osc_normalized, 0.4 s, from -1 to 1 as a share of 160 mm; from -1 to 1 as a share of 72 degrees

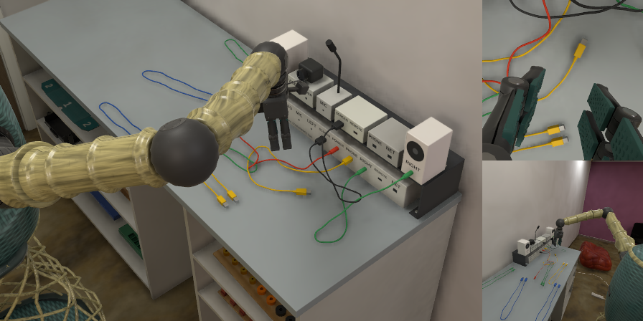R 685 -426 1035, 8 -6 -100, -62 -78 -1, 46. Base. Camera -214 -1402 2202, 45 57 -68, 76 -65 -4

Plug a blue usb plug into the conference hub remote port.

[-0.249, 0.637, -0.003, 0.008, 0.009, -0.169, 0.18, 0.000, 0.000, 0.000]
